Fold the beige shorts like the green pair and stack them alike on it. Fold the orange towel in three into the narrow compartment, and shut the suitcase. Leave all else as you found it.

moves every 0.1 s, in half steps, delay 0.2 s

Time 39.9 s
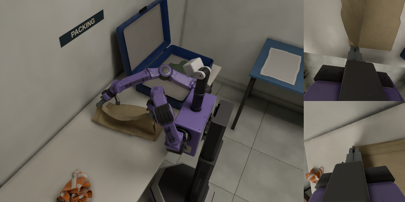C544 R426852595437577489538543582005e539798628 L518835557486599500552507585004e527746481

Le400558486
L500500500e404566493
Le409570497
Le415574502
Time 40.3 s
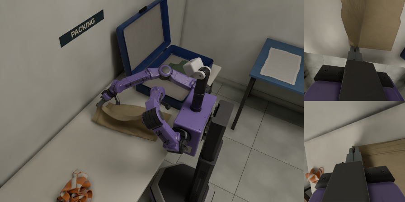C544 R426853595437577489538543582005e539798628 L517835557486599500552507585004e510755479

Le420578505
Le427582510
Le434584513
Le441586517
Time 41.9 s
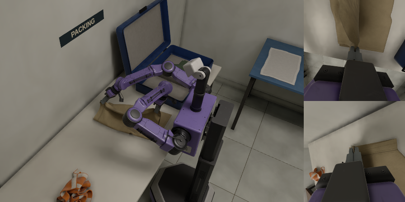C544 R432856606435574484538550578005e546799641 L529842577481598494550516585004e492783514

R514526526492502503500 L533544548495500506500e531516570
R512526526492500503500 L530546545496500505500e531520565
R511528523492500503500 L530550540494500504500e533522562
R511530523490502502500 L527552537493498506500e533524557
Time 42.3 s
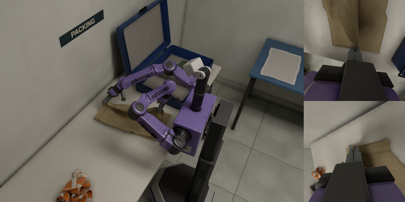C544 R434859611434573481538554575005e549801645 L534849585477597490550520584004e496785524

R510532522489502504500 L524552533495500506500
R509532518490502502500 L522554528495500506500
R506532516492500503500 L520554523495500506500
R506532511492502503500 L517556519493500506500e527534541
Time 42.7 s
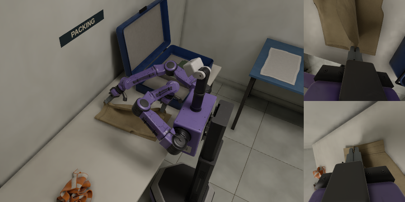C544 R436865615432570477537559571005e552806650 L539859592474596486548526584004e503790536

R503536512492502503500 L517558517493500506500e521546536
R502536510490502502500 L516560512494500504500e518548533
R501536507490500502500 L512560508496500505500e518542528
R501532503490500502500 L510554502496500505500e518532524
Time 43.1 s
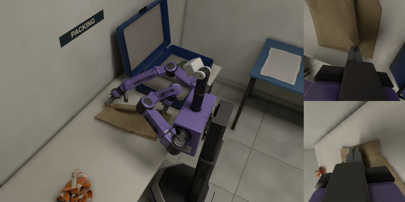C544 R437871617431568474537563568005e553810651 L542868596471594482547531583004e508797543

R501522503 L507536499
R499510502496502503500 L505518498
hold
hold
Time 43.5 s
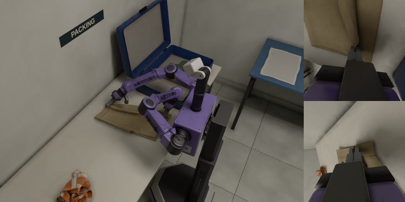C544 R437876618431566471536567565005e554815652 L544877596468593479546534582004e510801546

hold
hold
hold
R500498500500500500510 L502498501500498500510e501508503
R500496500500500500515 L502496501500498500516e499510502
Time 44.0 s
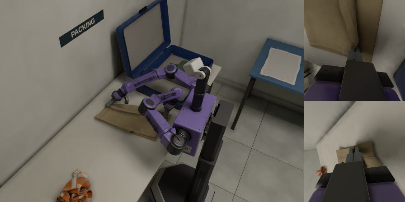C544 R437876618430565471536567565005e554815652 L544877596468593480546534582004e510801546

R501494503 L501494503e499510502
L501494503e501506503
R501496503 L501496503e497514501
Le492528498
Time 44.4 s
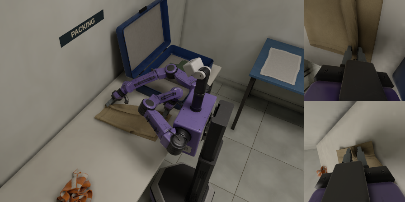C544 R437876618430565471536567565020e554814652 L544877596468593479546534582020e510802546

R500498500500500500510 L500498500500500500510e488538497
R503496504 L501496503e496524500
R504492506500500500510 L504492506500500500510e505504504
R507490510 L506490511e510494507
